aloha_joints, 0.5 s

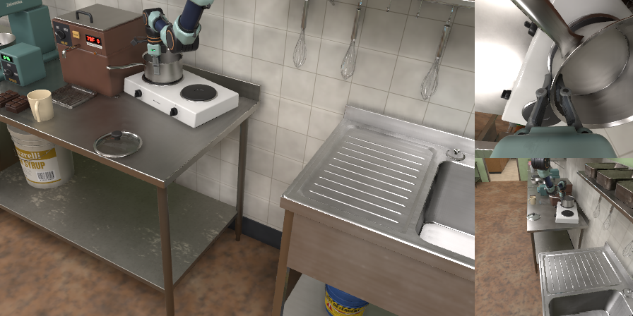R joints -108 31 63 -1 -92 -54, -152 501 107, 1 4 -100, 32 94 4, 5. Torso joints 498. Base. Camera -174 -1373 932, 17 81 -56, 98 -18 4
[-1.876, 0.533, 1.100, -0.025, -1.601, -0.935, 0.05, 0.498, 0.000, 0.000, 0.000]

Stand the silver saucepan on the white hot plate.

[-1.877, 0.535, 1.096, -0.025, -1.600, -0.934, 0.44, 0.498, 0.000, 0.000, 0.000]
